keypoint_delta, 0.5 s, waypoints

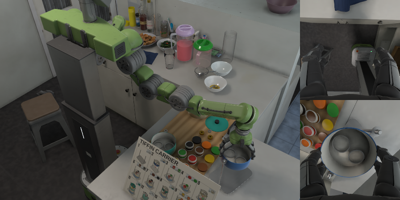R 353 1069 827, 1 100 1, 99 -1 -14, 124, tips 18 -73 146, 18 67 147, -18 67 147, -18 -72 146. L -244 1102 1764, 0 100 0, 77 0 -64, 126, tips 18 74 147, 18 -74 147, -18 -74 147, -18 74 147. Base. Camera 1253, -3 66 75, 100 5 0

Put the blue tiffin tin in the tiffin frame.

R499577500515500499486500503t499518504i500461503m501459502r501545505 L500500500 B500500500
